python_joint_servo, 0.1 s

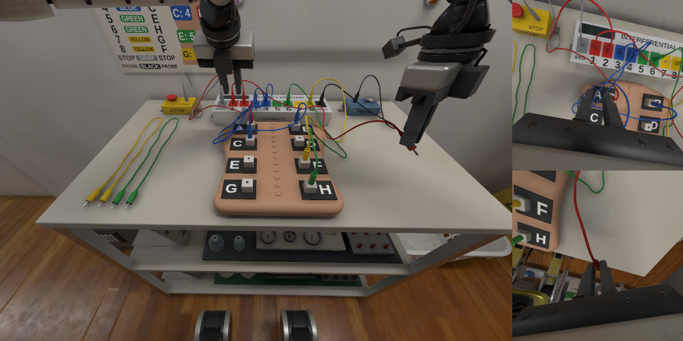R joints 127 52 -114 102 -65 103 13, 393 -277 148, -16 -11 -98, 55 -84 0, 10. L joints 116 15 -108 71 -80 74 51, 585 58 157, 38 -2 -93, -7 -100 -1, 20. Torso joints 230. Base. Head 0 46. Camera 121 0 345, 70 0 -72, 0 -100 0
right.servo_j([2.215, 0.914, -1.985, 1.783, -1.138, 1.793, 0.220])
right.gripper.move(0.010)
left.servo_j([2.030, 0.254, -1.888, 1.241, -1.392, 1.294, 0.886])
left.gripper.move(0.020)
torso.move(0.230)
base.move(0.000, 0.000, 0.000)
head.move(-0.001, 0.801)

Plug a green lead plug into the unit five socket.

right.servo_j([2.226, 0.910, -1.920, 1.793, -1.147, 1.699, 0.222])
right.gripper.move(0.000)
left.servo_j([2.055, 0.359, -1.866, 1.321, -1.287, 1.426, 0.847])
